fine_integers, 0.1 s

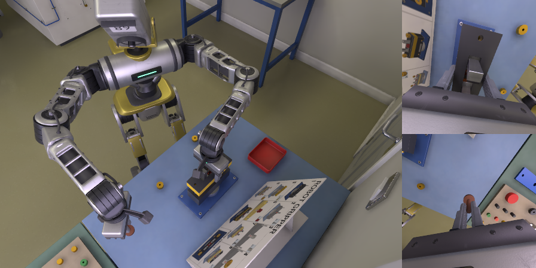R 589 -244 193, 0 0 -100, 90 -44 0, 11. L 515 64 133, 0 0 -100, -94 -35 0, 58. Base. Camera 887 -154 965, -52 26 -81, 44 90 0
58905,-24445,19276,26665,16540,-11,1096,51504,6450,13261,-25831,17849,31,5785,0,0,0

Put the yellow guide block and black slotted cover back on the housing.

58824,-24446,19379,26643,16535,24,609,51409,6407,13150,-25828,17852,7,4453,-22,0,0
